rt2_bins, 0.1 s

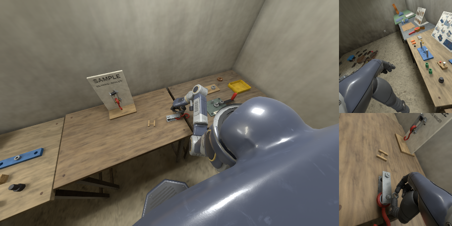R 459 -387 876, 0 0 -100, 76 65 0, 5, tips 18 32 107, 18 60 108, 7 45 64, -10 42 58, -22 41 52. L 341 479 1231, 25 8 -97, -3 -100 -9, 96, tips 15 12 123, 21 -106 124, 4 -106 125, -13 -107 122, -28 -104 102. Base. Head -36 53. Camera 92 -44 1524, 49 -36 -80, -59 -81 0

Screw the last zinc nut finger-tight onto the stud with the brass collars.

0 126 130 128 128 128 128 255 128 128 128 128 128 128 128 128 128 128 128 128 128 128 128 128 128 128 128 128 128 0 128 128 128 128 128 128 128 128 128 128 128 128 128 128 128 128 128 128 128 128
